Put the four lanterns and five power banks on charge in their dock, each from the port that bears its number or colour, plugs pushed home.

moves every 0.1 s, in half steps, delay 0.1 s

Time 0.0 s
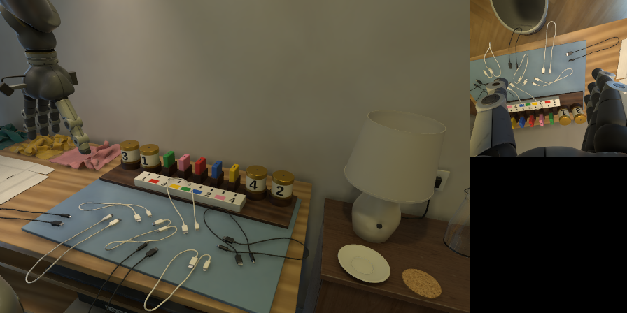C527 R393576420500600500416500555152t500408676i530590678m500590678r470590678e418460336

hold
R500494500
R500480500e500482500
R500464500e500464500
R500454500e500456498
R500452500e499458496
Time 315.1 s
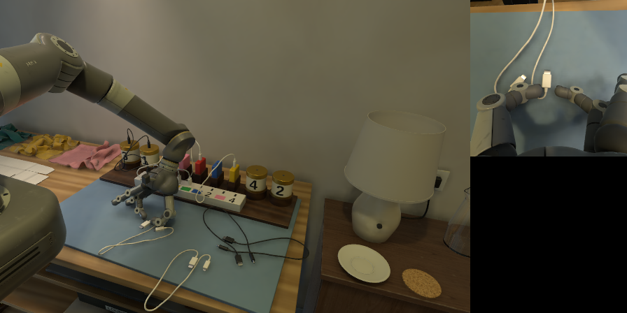C527 R435653435467585458414492551019t500477658i530624657m500520660r470623659e399531417

Rt500504500m500495500
Rt500504500m500495500
Rm500495500
Rt500499500m500499500
Rt500503498i500498502m500493497r500501499
Rt500507496i500493506m500488494r500497503
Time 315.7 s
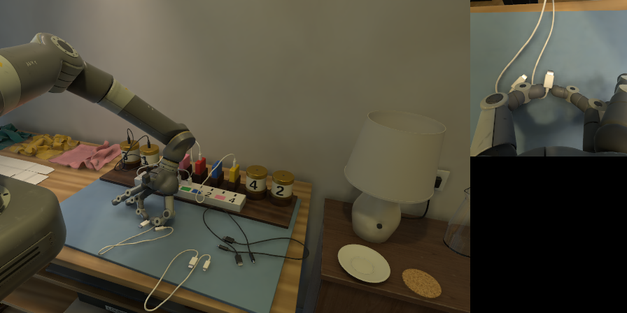C527 R435653435467585458414492551010t500481659i530624657m500514661r470623659e400531417

Rm500488494r500494505
Rt500508495i500492506m500488493r500492506
Rt500509495i500492506m500487493r500491507
Ri500492506m500486492
Rt500510495i500492505
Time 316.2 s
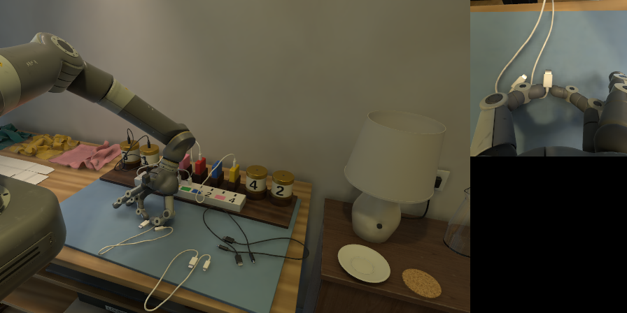C527 R435653435467585458414491551009t500481659i530613666m500513660r470620661e400531417

Ri500492505m500485491
R500502498t500511494i500493504r500492506
R500492498i500493504
R500480498
R500468500i500495503r500492506
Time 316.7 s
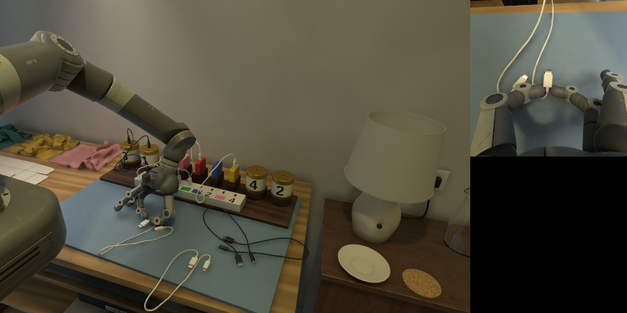C527 R435652435467585458414491551009t500481659i530602673m500513660r470615665e400530417

R500462500t500508496i500496502m500488494r500492505
R500462500t500506497m500492496r500492505
R500468498r500492505
R500476500i500498500r500492504
R500484500
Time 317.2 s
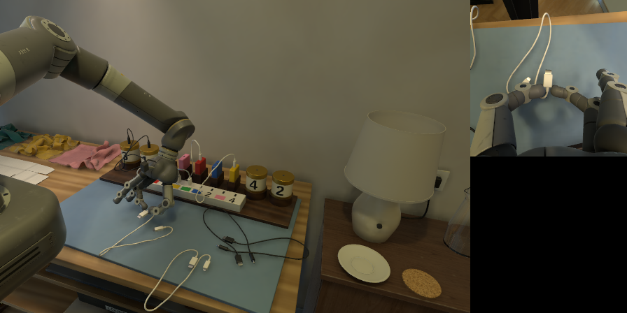C527 R436643435468585458414492551009t500481659i530597676m500513661r470604672e398523416

Ri500498501
R500498500r500496502
hold
hold
R502482502504496503500
R503460505509490506500
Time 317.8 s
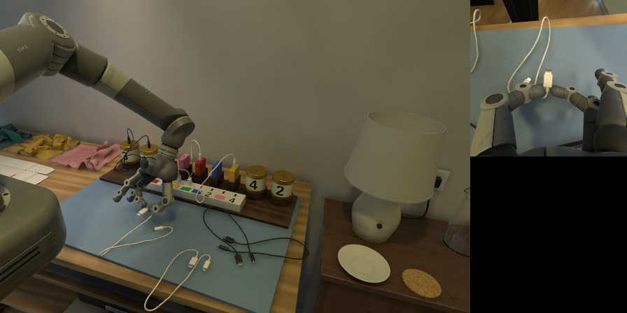C527 R435641435467585458414492551009t500481659i530595677m500513661r470596676e397522416

R507440507515484507500
R509430508519478509500m500491496r500499500e484448487
R509430508521474510500t500507496m500490494
R507434507521472510500m500488494
R510440512521472510500t500508495m500487492
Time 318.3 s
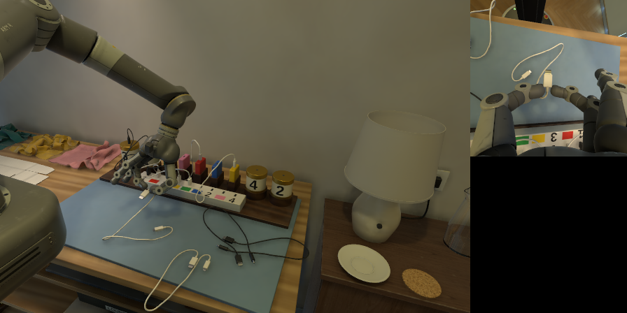C527 R437624438468588466407478530009t500481659i530595677m500513661r470595676e394509413

R514446515523474510500t500509495m500485492
R517452519523474508500t500510494m500484491
R518456522521472508500
R522464526521472506500
R527470531521472506500
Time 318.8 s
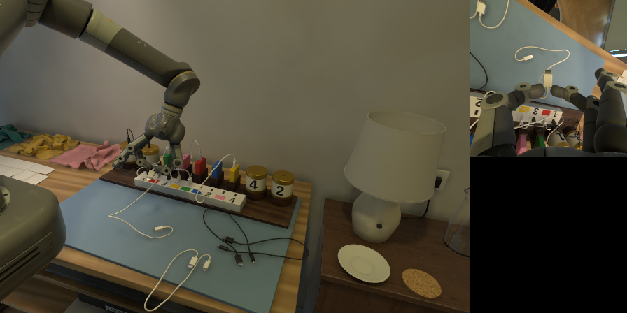C527 R441610443468592477406467499009t500481659i530595677m500513661r470595676e395497409

R529476534521472506500
R528482536522472504500
R528488537524472502500
R530492536524472502500e517508505
R530494536522472502500
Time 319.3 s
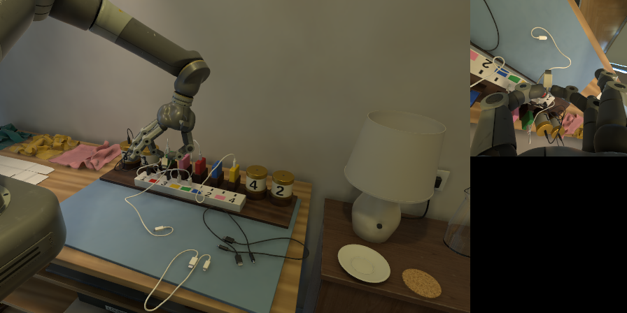C527 R449604453469594488412466466009t500481659i530595677m500513661r470595676e400494409

R530496538522472502500
R530496538522472500500
R532496538522472500500
R532496538522472500500
R534496539523472498500
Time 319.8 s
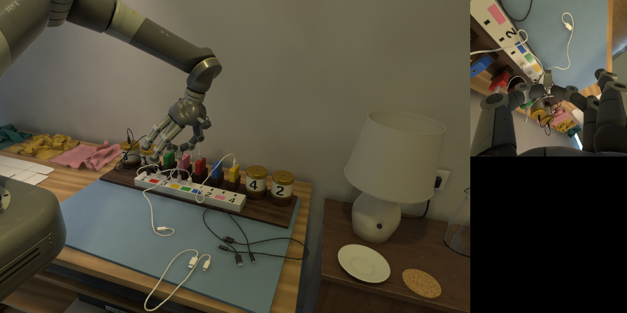C527 R458603464469595499427476436009t500481659i530595677m500513661r470595676e407496410

R533496541523472498500
R535496543523472496500
R536498547523472496500
R538504549523472496500
R542518550523472494500
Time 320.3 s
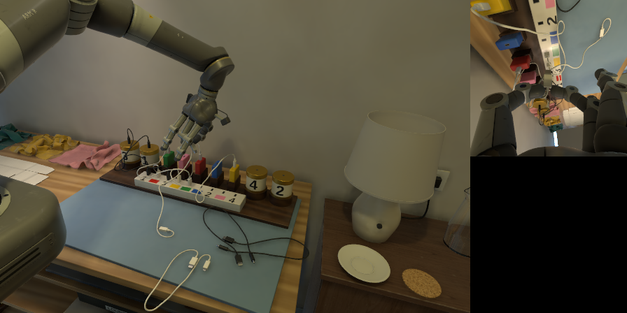C527 R468603477470595511448493415009t500481659i530595677m500513661r470595676e416500412

R543534552521474494500
R535562543517480495500
R525582531511488498500
R513570517506496499500
R505546505
